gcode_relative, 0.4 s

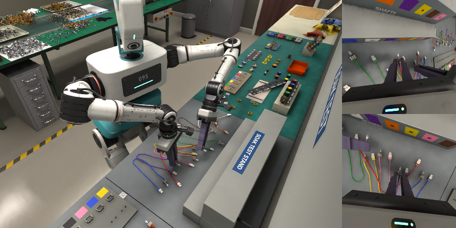R 415 -54 42, 10 8 -99, 37 -93 -3, 14. L 447 78 68, 30 -51 -81, 18 -80 57, 14. Base. Camera 851 -470 820, -57 51 -65, 66 75 2

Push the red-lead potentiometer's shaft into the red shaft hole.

T1 G91 G1 X3.9 Y-44.0 Z12.4 A12.3 B3.6 C-2.7 S0.0
T2 G91 G1 X14.2 Y-38.5 Z-6.6 A10.0 B2.1 C0.1 S0.0
